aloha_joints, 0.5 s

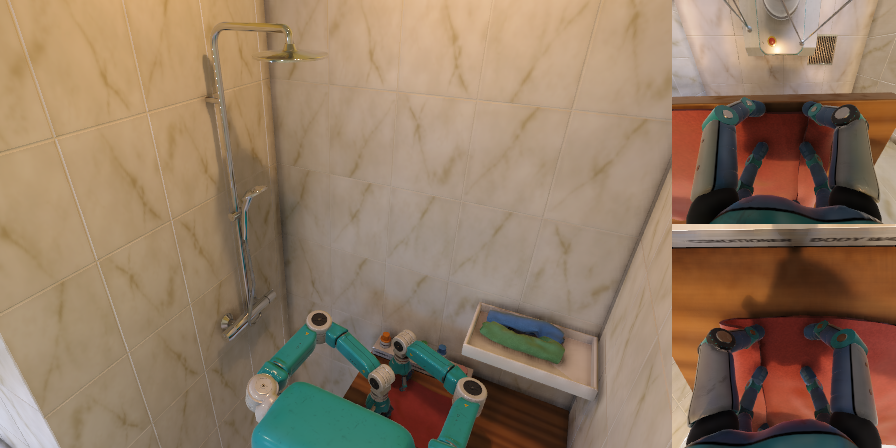R joints 88 27 -69 81 -94 89 26, 494 -26 21, 1 6 -100, -71 -71 -5, 60, tips 0 -37 123, 37 0 123, 0 37 123, -37 0 123. L joints 100 21 -81 111 -86 83 -116, 303 -18 20, 0 5 -100, -70 71 4, 58, tips 0 35 123, 36 0 123, 0 -36 123, -36 0 123. Torso joints 330. Base. Camera -615 -357 1357, 77 42 -49, 47 -88 0
[1.753, 0.365, -1.411, 1.930, -1.494, 1.452, -2.027, 0.46, 0.000, 0.035, 0.123, 0.036, 0.000, 0.123, 0.000, -0.036, 0.123, -0.036, 0.000, 0.123, 1.529, 0.467, -1.199, 1.411, -1.632, 1.554, 0.448, 0.48, 0.000, -0.037, 0.123, 0.037, 0.000, 0.123, 0.000, 0.037, 0.123, -0.037, 0.000, 0.123, 0.330, 0.000, 0.000, 0.000]

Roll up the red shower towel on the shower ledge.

[1.756, 0.441, -1.361, 1.992, -1.473, 1.445, -2.033, 0.34, 0.000, 0.027, 0.122, 0.026, 0.000, 0.122, 0.000, -0.026, 0.122, -0.027, 0.000, 0.122, 1.599, 0.417, -1.202, 1.344, -1.606, 1.621, 0.451, 0.36, 0.000, -0.030, 0.123, 0.029, 0.000, 0.123, 0.000, 0.029, 0.123, -0.029, 0.000, 0.123, 0.330, 0.000, 0.000, 0.000]
